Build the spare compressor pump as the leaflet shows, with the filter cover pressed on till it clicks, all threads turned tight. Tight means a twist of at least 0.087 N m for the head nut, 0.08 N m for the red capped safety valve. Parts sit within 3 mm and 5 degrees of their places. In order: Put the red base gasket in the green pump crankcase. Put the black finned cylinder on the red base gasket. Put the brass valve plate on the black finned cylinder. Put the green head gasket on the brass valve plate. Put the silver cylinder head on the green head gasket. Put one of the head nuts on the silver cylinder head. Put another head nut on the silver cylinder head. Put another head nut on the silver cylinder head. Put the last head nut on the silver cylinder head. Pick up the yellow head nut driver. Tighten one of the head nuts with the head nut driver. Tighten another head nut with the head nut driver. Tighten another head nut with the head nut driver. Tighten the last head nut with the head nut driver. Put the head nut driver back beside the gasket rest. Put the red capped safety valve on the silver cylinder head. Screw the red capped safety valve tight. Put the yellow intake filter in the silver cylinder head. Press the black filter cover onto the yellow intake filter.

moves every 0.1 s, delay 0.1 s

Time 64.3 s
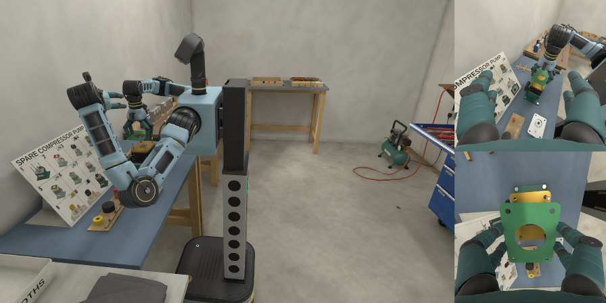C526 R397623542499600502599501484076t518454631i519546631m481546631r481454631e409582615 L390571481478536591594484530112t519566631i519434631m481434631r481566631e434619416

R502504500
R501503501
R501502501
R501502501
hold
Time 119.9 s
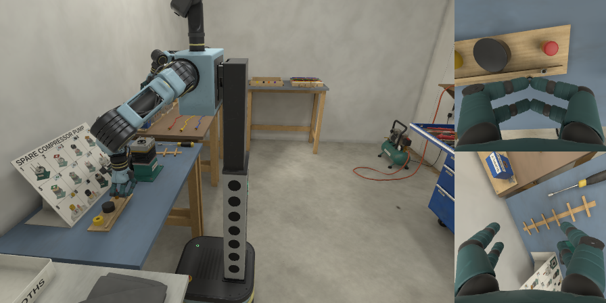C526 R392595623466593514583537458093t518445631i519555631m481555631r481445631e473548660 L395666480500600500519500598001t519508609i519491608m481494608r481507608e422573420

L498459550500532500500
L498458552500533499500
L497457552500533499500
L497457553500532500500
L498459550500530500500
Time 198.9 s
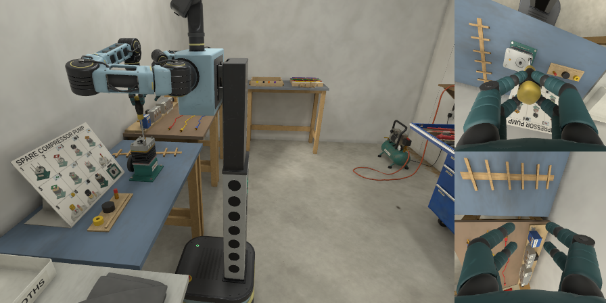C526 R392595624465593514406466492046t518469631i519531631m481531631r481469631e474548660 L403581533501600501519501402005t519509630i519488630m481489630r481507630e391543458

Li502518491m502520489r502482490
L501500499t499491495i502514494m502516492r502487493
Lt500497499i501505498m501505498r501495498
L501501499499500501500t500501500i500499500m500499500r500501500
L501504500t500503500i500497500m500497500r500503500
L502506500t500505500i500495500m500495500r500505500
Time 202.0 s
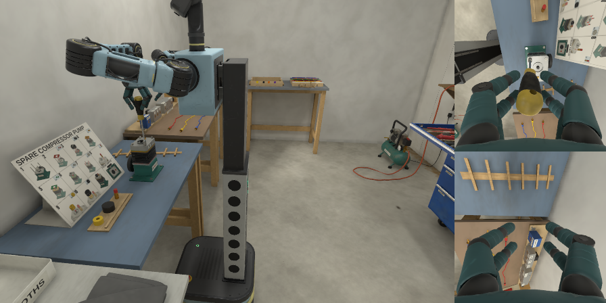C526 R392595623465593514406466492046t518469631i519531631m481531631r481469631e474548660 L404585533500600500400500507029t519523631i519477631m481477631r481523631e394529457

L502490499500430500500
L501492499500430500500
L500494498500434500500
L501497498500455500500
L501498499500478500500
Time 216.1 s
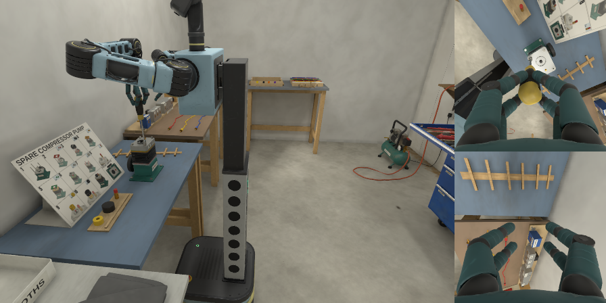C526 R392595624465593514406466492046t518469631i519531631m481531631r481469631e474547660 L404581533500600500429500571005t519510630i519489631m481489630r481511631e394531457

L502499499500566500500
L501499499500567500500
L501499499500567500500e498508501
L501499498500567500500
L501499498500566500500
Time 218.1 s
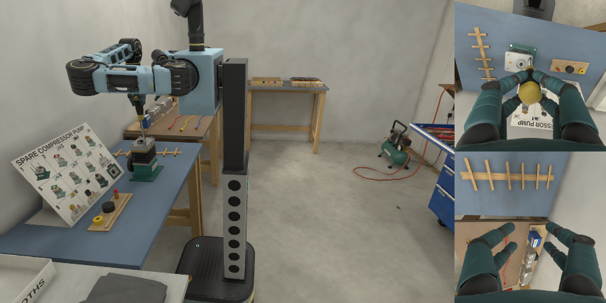C526 R392595624465593514406466492046t518469631i519531631m481531631r481469631e474548660 L404581533500600500503500400005t519510630i519489631m481489630r481511631e391543459

Lt499497499i500508497m500506498r500492497
hold
hold
Lt500498499i500504498m500503498r500496498
L501500499t500499500i500501500m500501500r500499500
Lt500502500i500498500m500498500r500502500
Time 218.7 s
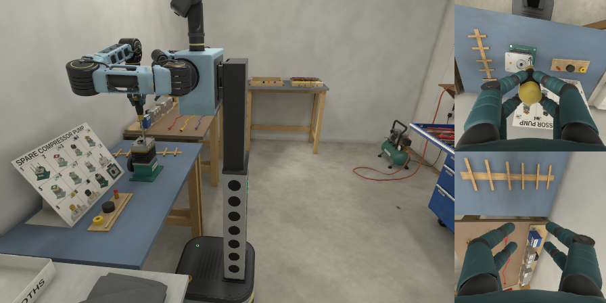C526 R392595624465593514406466492046t518469631i519531631m481531631r481469631e474548660 L404581533500600500501500400007t519511630i519488631m481488630r481512631e391544459

Lt500504500i500496500m500496500r500504500
Lt500510500i500490500m500490500r500510500
Lt500510500i500489499m500490500r500511499
Li500493500m500494501r500507500
Lt500502500m500497500r500502500
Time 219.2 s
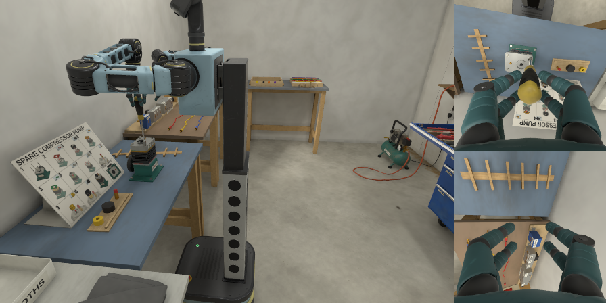C526 R392595624465593514406466492046t518469631i519531631m481531631r481469631e474548660 L404582533500600500501500400027t519521630i519478631m481479631r481522631e391544460

L501501498
L501504498
L501507499500496500500i500501500
L501509499500489500500
L502509499500479500500
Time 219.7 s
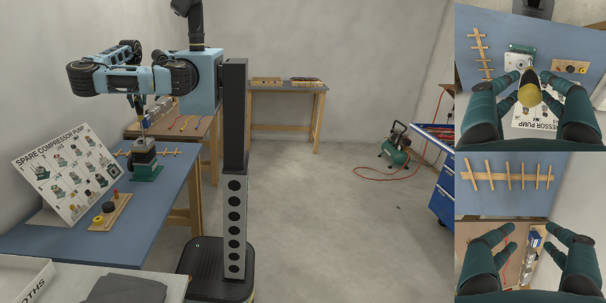C526 R392595623465593514406466492046t518469631i519531631m481531631r481469631e474548660 L404583533500600500504500400029t519522630i519477631m481477631r481523631e391544459

L502509499500469500500
L501506499500458500500
L501503498500446500500
L501501498500438501500
L501500499500435501500e501490499
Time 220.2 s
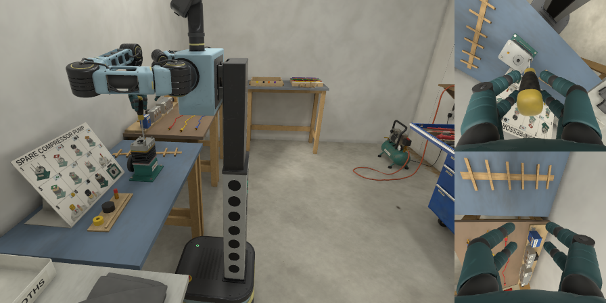C526 R392595624465593514406466492046t518469631i519531631m481531631r481469631e474548660 L404586533501600500561499421028t519522630i519478631m481477631r481523631e391545459

L501500499500434500500
L501499499500434500500
L501499498500433500500
L501500498500433500500
L501500498500433500500
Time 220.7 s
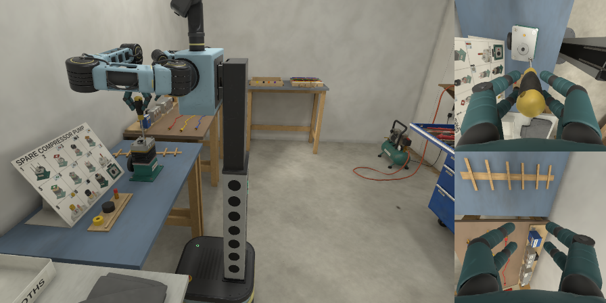C526 R392595624465593514406466492046t518469631i519531631m481531631r481469631e474547660 L404586533501600500599500511028t519522630i519478631m481477631r481523631e391541458

L501500499500434501500
L501499499500434501500
L502499499500434500500e502489499
L502499499500433500500
L501500499500433500500
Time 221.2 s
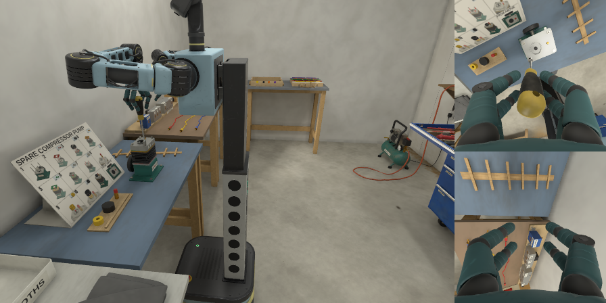C526 R392595624465593514406466492046t518469631i519531631m481531631r481469631e474548660 L404586533501600500541500591028t519522630i519478631m481477631r481523631e392538458

L501500498500434500500
L501500498500434500500
L501499498500434500500
L501499499500433500500
L501498499500433500500
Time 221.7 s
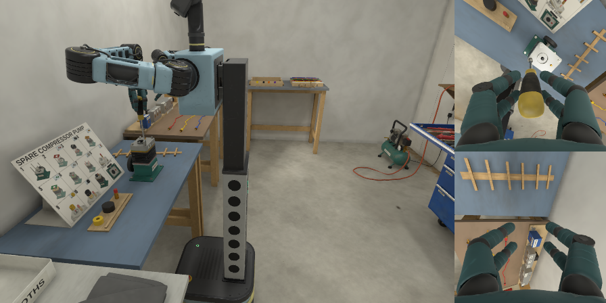C526 R392595623465593514406466492046t518469631i519531631m481531631r481469631e474548660 L404586533501600500442500582028t519522630i519478631m481477631r481523631e393534457

L501497499500433500500e504485500
L501496499499434500500
L501493499500434500500
L501491499500434500500
L501490499500433500500
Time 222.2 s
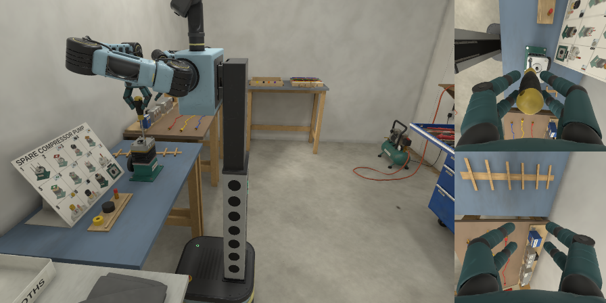C526 R392595624465593514406466492046t518469631i519531631m481531631r481469631e474548660 L404585533500600500400500492028t519522630i519478631m481477631r481523631e394528457

L501491498500433500500
L501493498500434500500
L501495499500446500500
L501497499500468500500
hold
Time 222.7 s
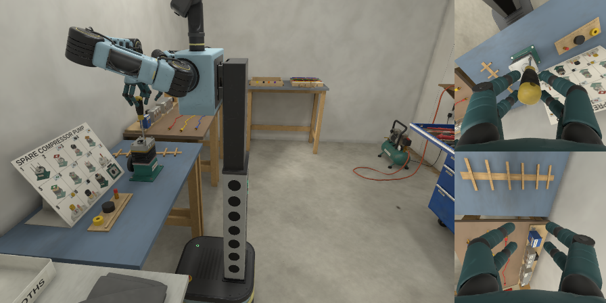C526 R392595623465593514406466492046t518469631i519531631m481531631r481469631e474548660 L404582533500600500449500414028t519522630i519478631m481477631r481523631e397522457

hold
hold
Lt500496501i500505500m500504500r500495500
hold
Lt500496500i500505500m500504500r500495500
Lt500494500i500505500m500504500r500495500
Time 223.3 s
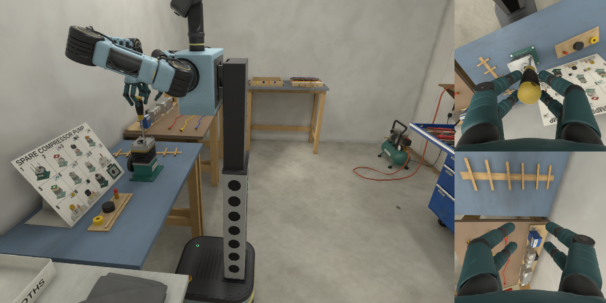C526 R392595623465593514406466492046t518469631i519531631m481531631r481469631e474548660 L404581533500600500454500411024t519520631i519480631m481479631r481520631e397521457

Li500505500m500504500r500495500
Lt500495500i500505500m500504500r500495500
Lt500495500i500505500m500504500r500499500
Li500505500m500504501
Lm500504501
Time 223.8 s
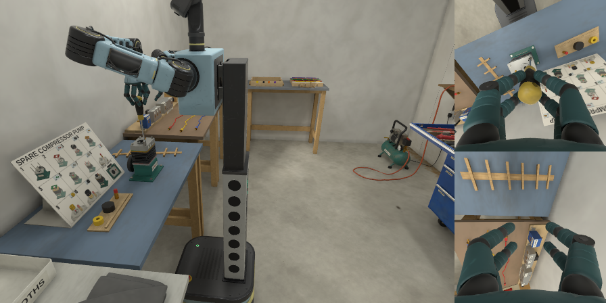C526 R392595624465593514406466492046t518469631i519531631m481531631r481469631e474548660 L404581533500600500454500411010t519512631i519486632m481485631r481515632e397521457

Li500503499m500501500r500497499
Lt500495498i500507497m500504498r500491497
Lt500492497i500512495m500509496r500486495
Lt500493497i500513495m500510496
Lt500496498i500510496m500507497r500490496
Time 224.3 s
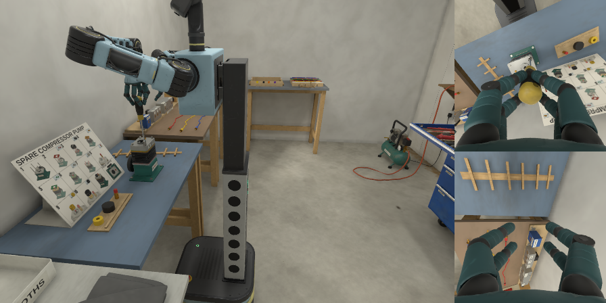C526 R392595624465593514406466492046t518469631i519531631m481531631r481469631e474548660 L404581533500600500454500411004t519508631i519488631m481488631r481514631e397521457

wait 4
L501500499500501500500
L501500499500507500500
L501499499500514500500
L501499498500526500500
L501500498500536500500
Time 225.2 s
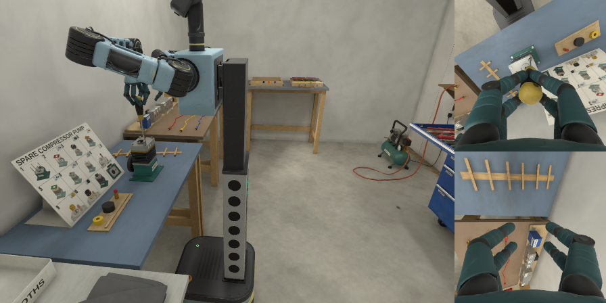C526 R392595624465593514406466492046t518469631i519531631m481531631r481469631e474548660 L404581533500600500444500417002t519507630i519488631m481489630r481514631e397522457

L501500498500549500500
L501499499500558500500t499496498i500511495m500508496r500488495
L501500499500564500500t499495498i500513495m500509496r500486495e496511500
L501499499500566500500i500513494m500510495r500486494
L502499499500567500500
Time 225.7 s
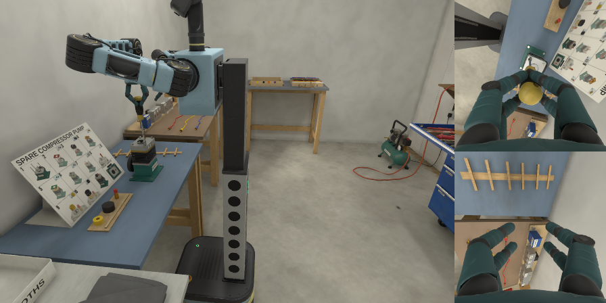C526 R392595623465593514406466492046t518469631i519531631m481531631r481469631e474548660 L404582533500600500401500485002t519507630i519489631m481489630r481514631e395526457

L502499499501567500500
L501500498500567500500t500494497i500513494r500486494
L501500498500567500500
L501499499500566500500
L501499499500566500500e498507501
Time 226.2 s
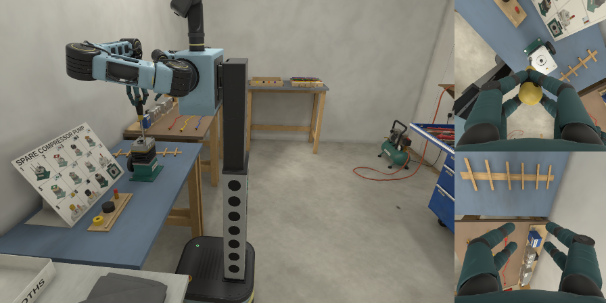C526 R392595624465593514406466492046t518469631i519531631m481531631r481469631e474548660 L404581533500600500429500571001t519506629i519489631m481490630r481514631e393532457

L501499499500566500500
L501499499501567500500
L501499498501567500500
L501499498500567500500
L501500498500567500500
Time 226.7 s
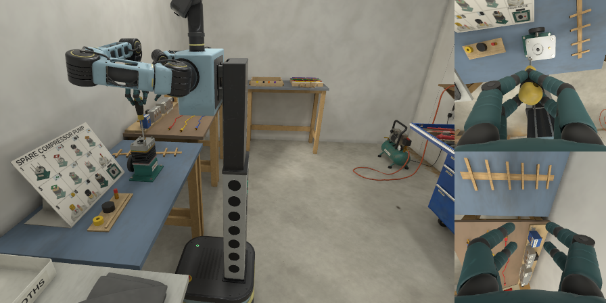C526 R392595624465593514406466492046t518469631i519531631m481531631r481469631e474548660 L404581533500600500535500594001t519506629i519489631m481490630r481514631e392536458

L501499499500567500500
L502500499501566500500
L502499499501566500500
L501499499500567500500e499504502
L501499499500567500500e501493500
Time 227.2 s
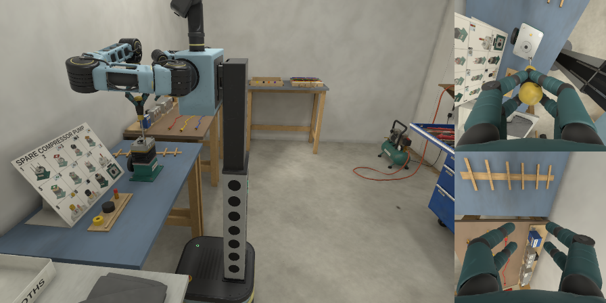C526 R392595624465593514406466492046t518469631i519531631m481531631r481469631e474548660 L404581533501600500596499528000t519506629i519489631m481490630r481514631e391541459

L501499499500567500500
L501499498501566500500
L501499498501566500500e499506499
L501500498500567500500
L501500499500567501500
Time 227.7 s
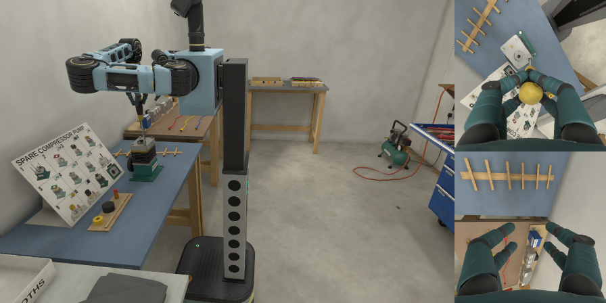C526 R392595624465593514406466492046t518469631i519531631m481531631r481469631e474548660 L404581533501600500565500424000t519506629i519489631m481490630r481514631e391542459

L502500499500563500500
L501499499500543500500
L501499499500522500500
hold
Lt499498500i500509497m500506498r500490497
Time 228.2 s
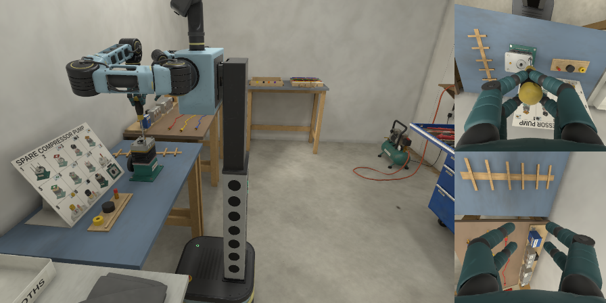C526 R392595624465593514406466492046t518469631i519531631m481531631r481469631e474547660 L404581533500600500501500400000t519506629i519489631m481490630r481514631e391544460

hold
Lt499498499
Lt499502500i500504498m500502499r500494498
Lt499510501i500496499m500494500r500502499
L501500498t500515501i500489500m500489501r500507500
Lt500514501i500489500m500489501r500508500
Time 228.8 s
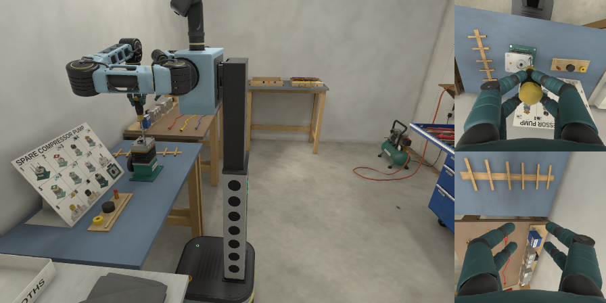C526 R392595624465593514406466492046t518469631i519531631m481531631r481469631e474547660 L404581533500600500501500400010t519512630i519486631m481486630r481516631e391544460

Li500491500r500507500
L501500499t500503500i500496500r500503500
Li500499500
hold
L501502499
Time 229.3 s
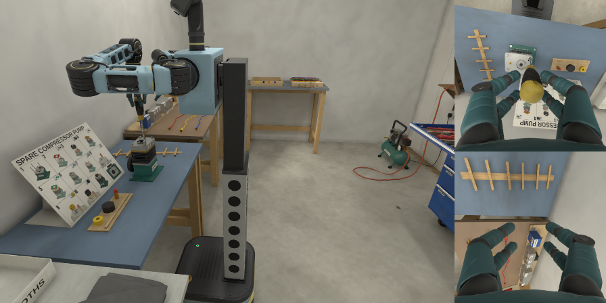C526 R392595624465593514406466492046t518469631i519531631m481531631r481469631e474547660 L404582533500600500501500400030t519523631i519477631m481477631r481523631e391544460

L501505499500498500500
L501508498500493500500
L501509498500485500500
L501510498500474500500
L501509499500463500500
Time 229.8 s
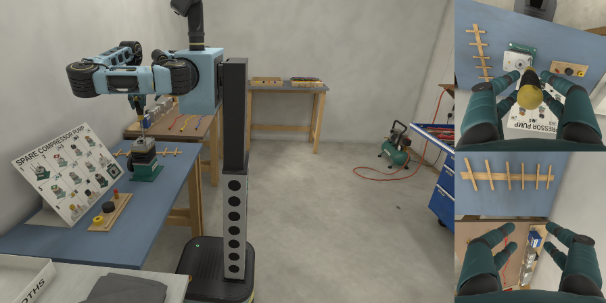C526 R392595624465593514406466492046t518469631i519531631m481531631r481469631e474547660 L404584533500600500513500401030t519523631i519477631m481477631r481523631e391545459

L501505499500451500500
L502502499500442500500e501493498
L502500499500436500500
L501499499500434501500
L501499498500434501500
